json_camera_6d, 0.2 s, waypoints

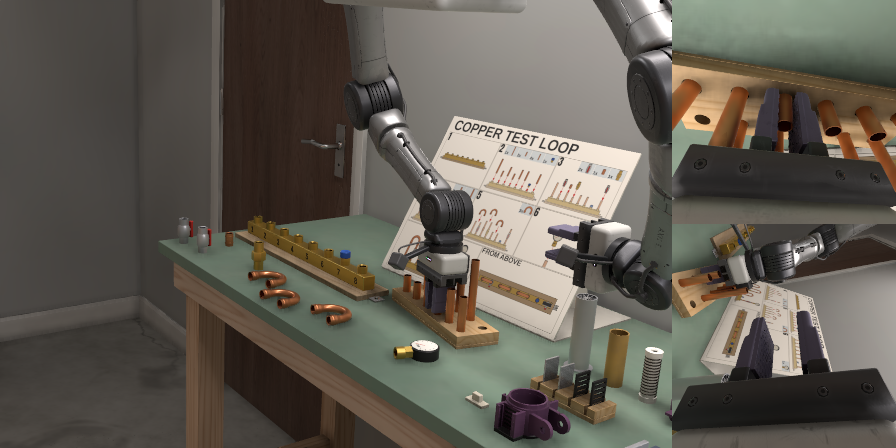R 338 28 1310, -57 -23 79, 4 -97 -26, 27. L 186 144 1581, -4 96 26, -37 -26 89, 14. Base. Camera 586, 5 -96 -26
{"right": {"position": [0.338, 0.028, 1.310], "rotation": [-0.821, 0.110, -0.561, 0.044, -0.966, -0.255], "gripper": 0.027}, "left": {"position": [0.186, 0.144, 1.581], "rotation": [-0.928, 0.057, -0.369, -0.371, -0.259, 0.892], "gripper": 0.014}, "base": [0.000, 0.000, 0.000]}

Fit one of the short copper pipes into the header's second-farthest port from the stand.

{"right": {"position": [0.338, 0.028, 1.310], "rotation": [-0.821, 0.110, -0.561, 0.044, -0.966, -0.255], "gripper": 0.026}, "left": {"position": [0.187, 0.123, 1.575], "rotation": [-0.927, 0.057, -0.370, -0.371, -0.258, 0.892], "gripper": 0.000}, "base": [0.000, 0.000, 0.000]}
